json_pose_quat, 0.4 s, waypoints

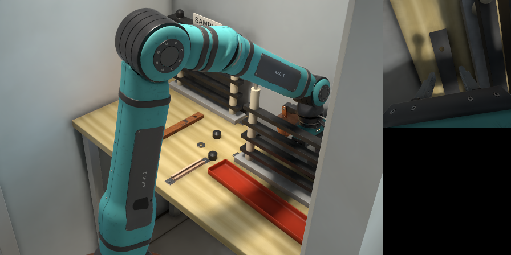R 641 -137 44, -1 -18 -98, -100 7 0, 57. Camera -393 -704 945, 57 59 -57, 72 -69 0
{"arm": {"position": [0.641, -0.137, 0.044], "rotation": [0.067, 0.680, -0.728, 0.063], "gripper": 0.057}}

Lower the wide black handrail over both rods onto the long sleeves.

{"arm": {"position": [0.642, -0.123, 0.045], "rotation": [0.070, 0.679, -0.728, 0.065]}}
